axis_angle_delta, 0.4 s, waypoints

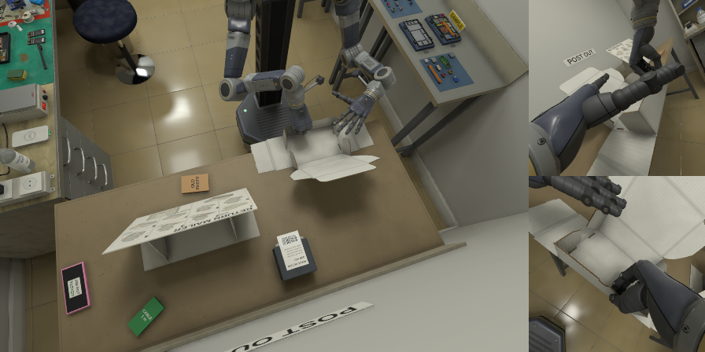R 497 -76 51, -20 8 -98, 97 13 -18, 0, tips 16 39 124, 21 52 124, 6 50 125, -12 47 121, -27 50 110. L 546 80 68, 28 -49 -83, -46 69 -56, 96, tips 123 -20 42, 34 -146 93, 6 -154 101, -23 -148 93, -50 -124 81. Base. Camera 986 -416 983, -33 13 -94, 29 96 3

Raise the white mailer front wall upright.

right position: 0.0 0.0 -0.2; rotation: -0.11 0.99 0.06 0.4; thumb: 0.0 3.3 -1.8; index: -0.2 -1.8 -1.0; middle: -0.1 -1.0 -0.5; ring: 0.1 -0.3 -0.2; little: 0.0 0.0 0.0
left position: 1.7 -0.9 -1.2; rotation: -0.80 -0.28 -0.53 1.9; thumb: 0.0 0.8 -0.4; index: 0.0 0.0 0.0; middle: 0.0 -0.3 -0.4; ring: 0.0 0.0 0.0; little: 0.0 0.0 0.0
